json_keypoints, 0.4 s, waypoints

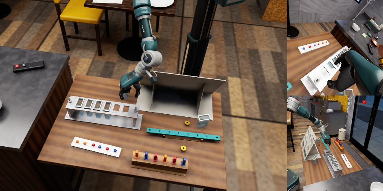R 287 -675 192, 4 0 -100, -20 -98 -1, 33, tips 15 14 124, 15 80 126, 6 43 74, -10 40 66, -21 39 60. Base. Camera 1011 -983 1099, -58 31 -75, 43 90 4
{"arm": {"points": [282.0, -675.2, 311.5, 292.3, -649.1, 191.8, 281.4, -701.1, 191.3], "thumb": [14.9, 13.7, 124.4], "index": [15.3, 80.4, 125.8], "middle": [6.0, 43.4, 74.0], "ring": [-9.7, 40.2, 66.2], "little": [-21.5, 39.1, 59.8]}, "base": [0.0, 0.0, 0.000]}

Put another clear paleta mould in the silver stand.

{"arm": {"points": [162.6, -687.4, 273.1, 178.9, -661.1, 154.2, 178.2, -714.6, 154.3], "thumb": [15.0, 13.9, 124.4], "index": [15.3, 80.1, 125.8], "middle": [5.9, 43.5, 74.0], "ring": [-9.7, 40.4, 65.9], "little": [-21.3, 39.1, 59.1]}}
